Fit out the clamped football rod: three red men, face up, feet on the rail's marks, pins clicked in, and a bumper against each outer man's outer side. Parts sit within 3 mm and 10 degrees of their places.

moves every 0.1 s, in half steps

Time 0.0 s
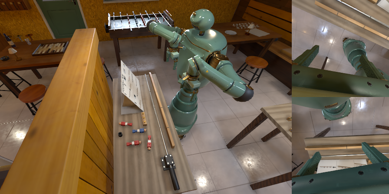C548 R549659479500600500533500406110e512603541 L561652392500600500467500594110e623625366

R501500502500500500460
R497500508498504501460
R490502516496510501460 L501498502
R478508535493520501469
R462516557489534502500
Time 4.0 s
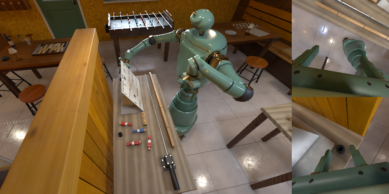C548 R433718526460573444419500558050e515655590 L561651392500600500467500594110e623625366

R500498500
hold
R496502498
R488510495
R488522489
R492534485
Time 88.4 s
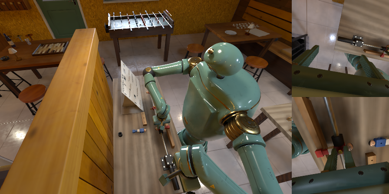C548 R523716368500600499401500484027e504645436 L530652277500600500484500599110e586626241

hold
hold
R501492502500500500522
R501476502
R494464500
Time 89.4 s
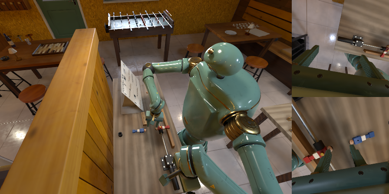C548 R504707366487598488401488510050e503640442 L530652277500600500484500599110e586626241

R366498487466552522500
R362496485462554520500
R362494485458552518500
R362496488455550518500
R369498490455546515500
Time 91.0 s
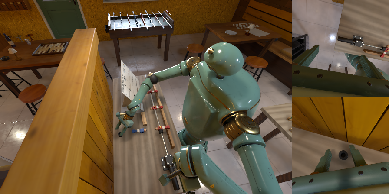C548 R448718361448573457436500577050e512667447 L530652277500600500484500599110e586626241

R501512502
R500526503
R500536503
R501542502
R501540502
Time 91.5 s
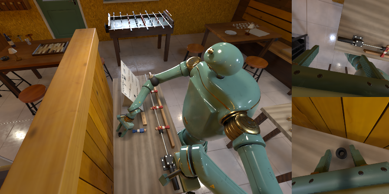C548 R448727362448574457436500577050e513670446 L530652277500600500484500599110e586626241

R500528500500500503500
R500516500
R501508502
R501502502
hold
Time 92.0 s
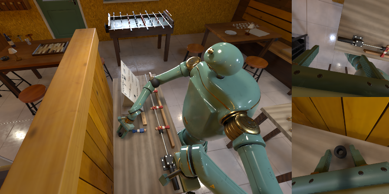C548 R448730362447573457436500577050e515673445 L530652277500600500484500599110e586626241

R500498500500500500460
R500498500500500500460
R500498500500500500460
R503500500500500500490
R503500500500500500490
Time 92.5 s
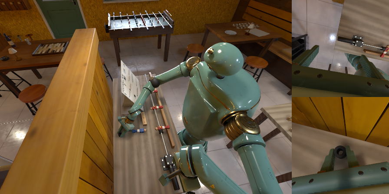C548 R448730362447573457436500577029e515673445 L530652277500600500484500599110e586626241

R500500500500500500490
hold
hold
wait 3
R501484502
R501464502
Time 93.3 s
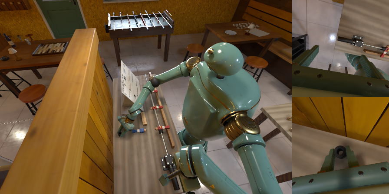C548 R448728362447573457436500577029e515673445 L530652277500600500484500599110e586626241

R501434502
R504412499497502497500
R518412503492506491500
R539424508487512485500
R564450521478520474500
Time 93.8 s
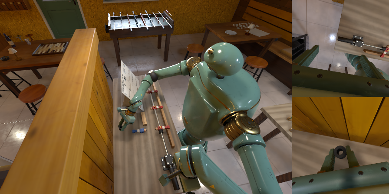C548 R454707363450573455443511581029e512665452 L530652277500600500484500599110e586626241

R584476532470528463500
R600494548465534454500e539524578
R608500562461540446500e554526589
R607502574461542441500
R604502582466542440500
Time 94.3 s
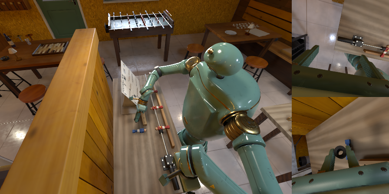C548 R479706377465576445484553583029e524670474 L530652277500600500484500599110e586626241

R596502588469542437500
R592500592473542436500
R586500598475542435500
R578500601477542435500
R574502605480542432500e582408585
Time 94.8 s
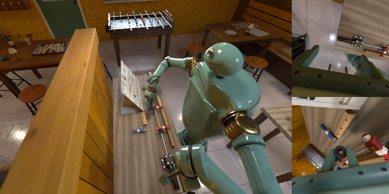C548 R505706406488575434558559556029e549664501 L530652277500600500484500599110e586626241

R569500609485542431500e570380571
R561498614489540430500
R549498614490538431500
R535498600493534440500
R523498587496528450500
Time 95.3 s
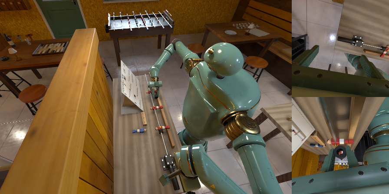C548 R519705435507570429596514523029e563631513 L530652277500600500484500599110e586626241

R513498560498518464500
R508500536500510479500
R505500517501504489500
R501500507
hold
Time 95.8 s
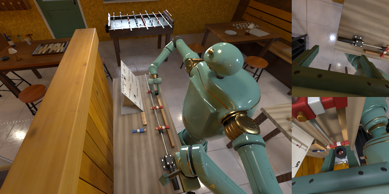C548 R520705442513568428599499517029e564625513 L530652277500600500484500599110e586626241

hold
hold
B500495500
B500485500
B500476500
B500467500
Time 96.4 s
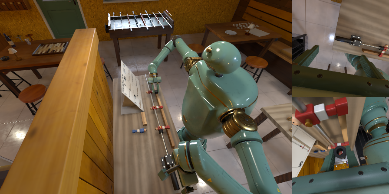C548 R520705446513569428599500517029e563625519 L529652281500600500484500599110e585626247

B500460500
B499455500
B499452500
B500452500
B500454500
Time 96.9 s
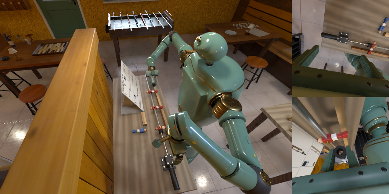C548 R516705473512568428599500517029e559625543 L525651308500600500484500599110e581626271

B500459499
B500465499
B500472500
B500482500
B500492500
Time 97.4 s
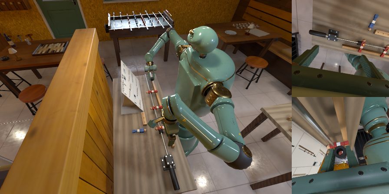C548 R513705491512568428599500517029e556625561 L522651326500600500484500599110e578626288

hold
hold
hold
hold
hold
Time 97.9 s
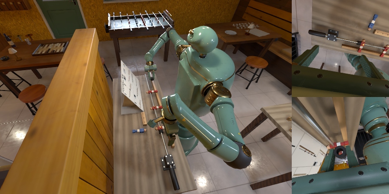C548 R513705491512568428599500517029e556625561 L522651326500600500484500599110e578626289

hold
R497498508
R491500524
R484500543
R476500561
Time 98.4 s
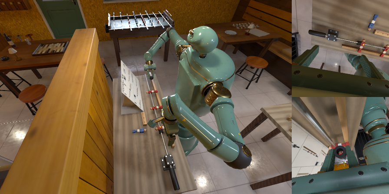C548 R511705496512568428599500517029e556625561 L522652325500600500484500599110e578626289

R466500583
R461500598
R459500605
R461502604501500502500
R466508588
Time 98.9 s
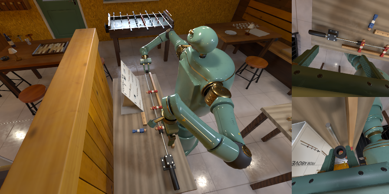C548 R500705522512568428599500516029e555629561 L522652325500600500484500599110e578626289

R471514570
R481518548
R490518528
R496510511
R498502501
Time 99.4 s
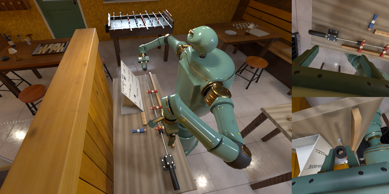C548 R496709534512568428599500516029e553640560 L522652325500600500484500599110e578626289

hold
hold
R500512500
R500526497
R500536494498502501500
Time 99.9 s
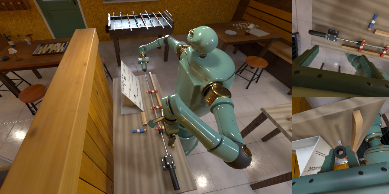C548 R496712534512568428599500517029e553643560 L522652325500600500484500599110e578626289

R500540494
R502538496
R502530496
R502516490
R502504487
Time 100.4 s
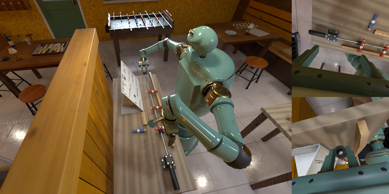C548 R496721532511568428599500516029e552649558 L522652325500600500484500599110e578626289

R502500485
R502500485
R504498483
R504500486
R502500490
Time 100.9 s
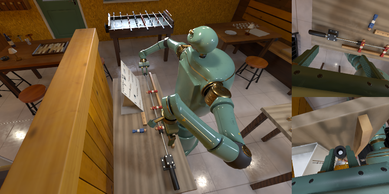C548 R497721528511568428599500516029e553647559 L522652325500600500484500599110e578626289

hold
hold
hold
R502500490
R504500478
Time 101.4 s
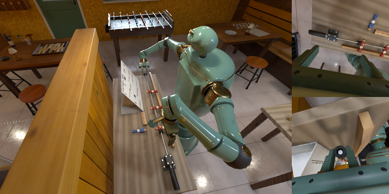C548 R497721526511568428599500516029e553647559 L522652325500600500484500599110e578626289

R509500455
R512500431
R514500413
R516498400500500500500
R517498395
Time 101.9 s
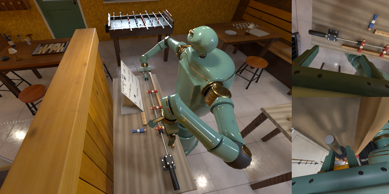C548 R501721504512569428599500516029e554645560 L522652325500600500484500599110e578626289

R517498395
R517496395
R517496398
R514496410
R511496424
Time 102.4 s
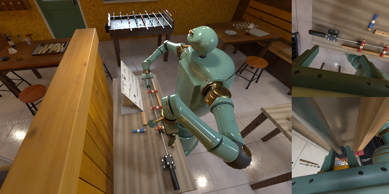C548 R505721477511569428599500516029e552654557 L522652325500600500484500599110e578626289

R509498447499500498500
R505500469
R502500485
hold
hold
hold
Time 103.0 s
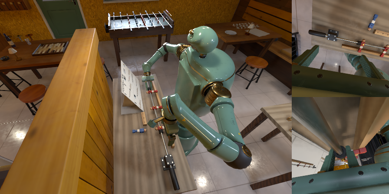C548 R506721471512568428599500516029e551658555 L522652325500600500484500599110e578626289

R502500496
R502500490
R502500487
R502498487
R501498489
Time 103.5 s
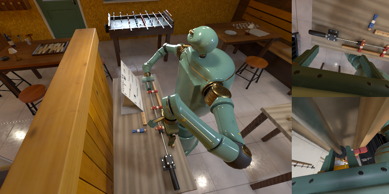C548 R506721468512568428599500516029e550660554 L522652325500600500484500599110e578626289

R502500490
hold
hold
hold
R500500500
hold
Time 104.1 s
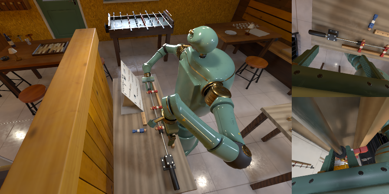C548 R506721468512568428599500516029e550660554 L522652325500600500484500599110e578626289

hold
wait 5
R500500500500500500515
hold
hold
hold
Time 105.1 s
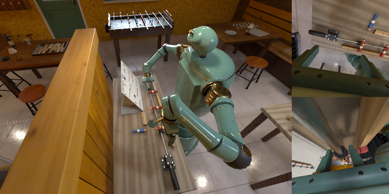C548 R506721468512568428599500516044e550660554 L522652325500600500484500599110e578626289

R501496502
R501486504
R501474507
R503460516
R508448522
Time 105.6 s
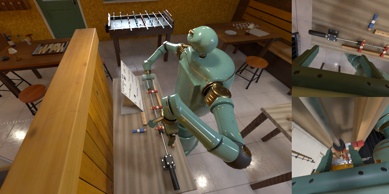C548 R507714470512569428599500516044e551655556 L522652325500600500484500599110e578626289

R518436527
R526428530
R531424529
R529428527
R521448521
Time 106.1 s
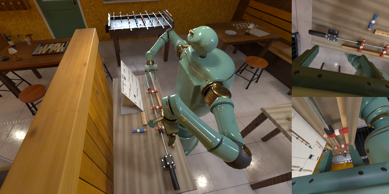C548 R514695478511569429599500516044e555628561 L522652325500600500484500599110e578626289

R513468512
R505484506
hold
hold
hold
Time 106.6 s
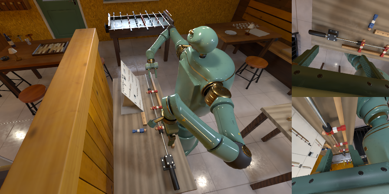C548 R515692479512568428599500516044e557621561 L522652325500600500484500599110e578626289

hold
hold
hold
hold
hold
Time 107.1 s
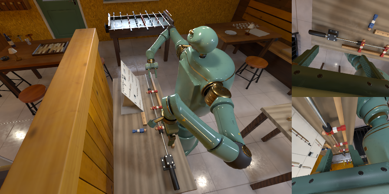C548 R515692479512568428599500516044e557621561 L522652325500600500484500599110e578626289

hold
hold
hold
hold
hold
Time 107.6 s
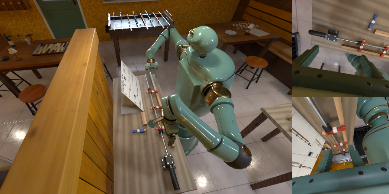C548 R515692479512568428599500516044e557621561 L522652325500600500484500599110e578626289

hold
